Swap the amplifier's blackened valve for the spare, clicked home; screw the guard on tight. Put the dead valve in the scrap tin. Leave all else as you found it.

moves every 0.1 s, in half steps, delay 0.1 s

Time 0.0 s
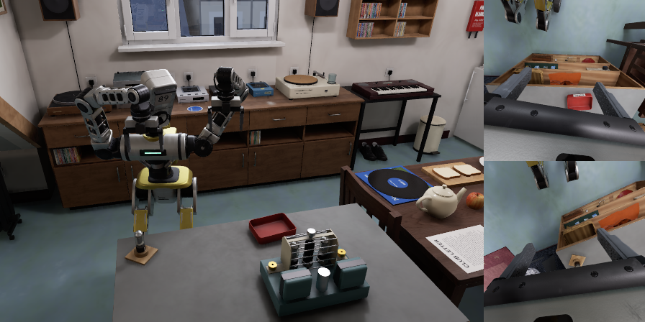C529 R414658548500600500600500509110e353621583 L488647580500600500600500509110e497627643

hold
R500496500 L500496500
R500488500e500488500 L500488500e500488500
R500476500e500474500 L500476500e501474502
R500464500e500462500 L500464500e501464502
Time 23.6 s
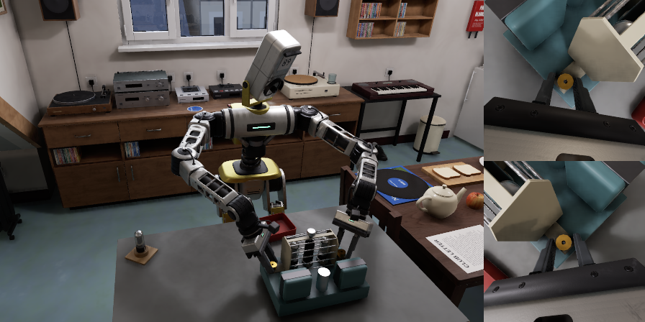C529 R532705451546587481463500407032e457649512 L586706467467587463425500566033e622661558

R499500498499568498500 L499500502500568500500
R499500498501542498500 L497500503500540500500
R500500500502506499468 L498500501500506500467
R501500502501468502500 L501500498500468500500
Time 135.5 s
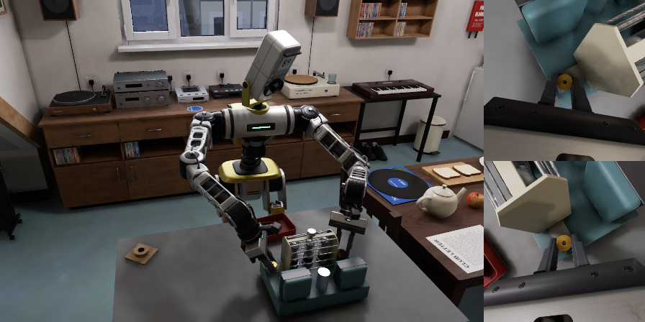C529 R532705451550587495489500401023e464652512 L586706467478587455410501545023e617674559

R499500496500566500500 L501500502500566500500e491472478
R497500497500572500500 L501500502502572499500
R497500497500572500500 L501500502502572499500
R498500499500546500500 L501500502500546500500
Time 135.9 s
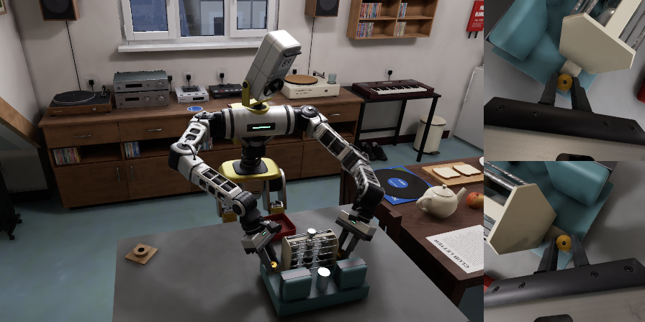C529 R532705451541587471441500419023e455644512 L586706467459587472444500583023e615669555

R499500498500514500510 L502500501500514500510
R500500500500476500500 L502500499500474500509
R502500501500442500500 L502500499500442500500
R501500502500428500500e508550498 L502500499500430500500e532534537
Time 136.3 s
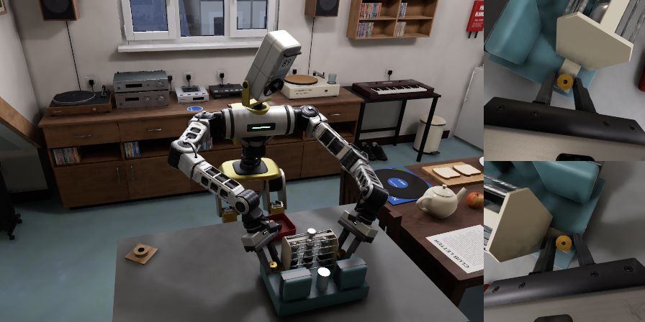C529 R532705451540587471442500419033e456642512 L586706467460587471443501582032e613667553

R501500504500430500500 L501500498501432502500e510540526
R501502504500436500500 L501500496501436502500
R502500501500438500500 L501500498500438500500
R501502502500442500500 L502500499500442500500e495516506
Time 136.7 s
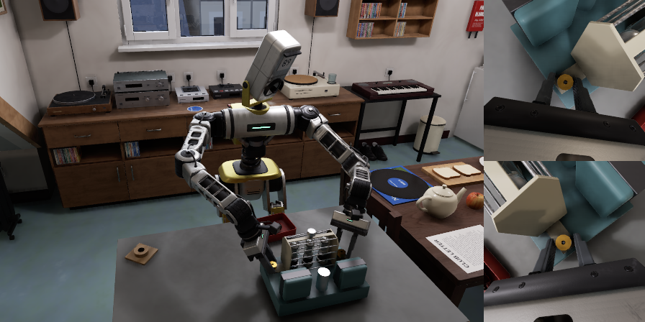C529 R532705451550587495489500401033e460650512 L587705466478587455410500545032e617674559

R501500502498464501500 L501502502500464500500
R500500500498492501467 L500500500500492500468
R499500496498524501500 L498500501500524500500e513480500
R499500496500548500500 L498500501500548500500e518468499
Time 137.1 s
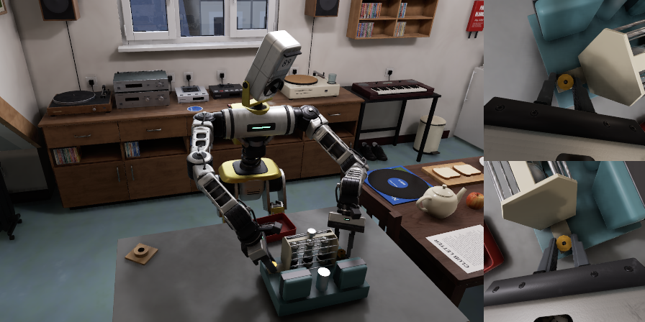C529 R532705451550587504507500400023e470652512 L586706467487587452404500528024e616676559

R497500497500560500500 L500500500500558500500
R497500497500564500500 L500500500500564500500
R497500497500568500500 L501500502500570500500
R497500497500574500500 L501500502500576500500
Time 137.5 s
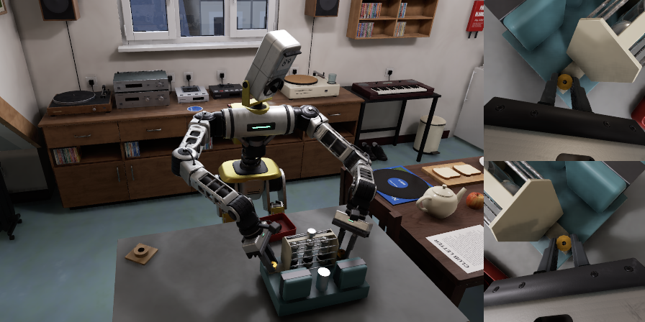C529 R532705451546587481463500407023e457649512 L586706467467587463425500566023e618671558

R498500499500568500500 L501500502500568500500
R498500499500538500500 L501500502500538500500
R498500501500502500510 L502500499500502500510
R500500500500464500500 L502500499502464499509
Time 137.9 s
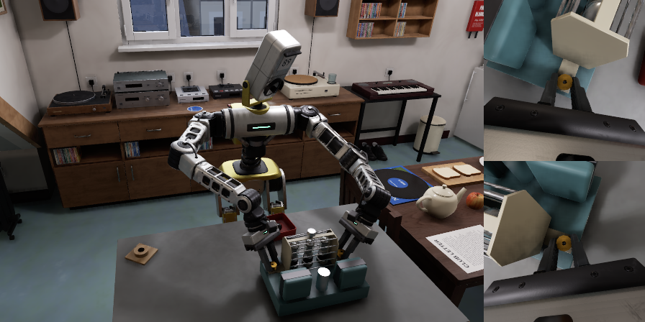C529 R532705451536587466432500427023e456643512 L586706467456587477455500589026e612665551

R501500502500436500500 L501500498500434500500
R501500502500426500500 L499500498500426500500e532532537
R502500501500430500500 L500500500500432500500e511536524
R502500501500436500500 L501500498500436500500
